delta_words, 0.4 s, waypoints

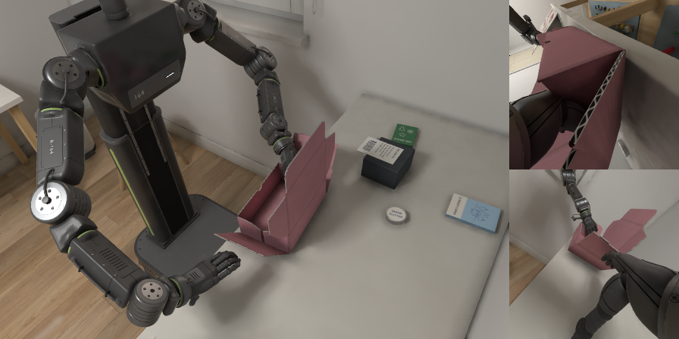R -173 808 441, 25 94 24, 68 -34 65, 81, tips 12 -31 89, 18 111 89, 3 111 90, -10 111 88, -26 105 69. L 87 817 751, 82 41 -40, 45 -3 89, 0, tips 13 -35 104, 20 -44 105, 6 -44 105, -9 -36 47, -18 -35 43. Base. Camera 1665, -7 71 70, 100 9 0

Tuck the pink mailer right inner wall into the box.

R right 1 down 1 tipaway 0t500500500i500500500m500500500r500501500l499500501 L right 2 down 1 tipnear 2 tipright 4t505466478i496515492m498515490r501501500l500500500 B500500500
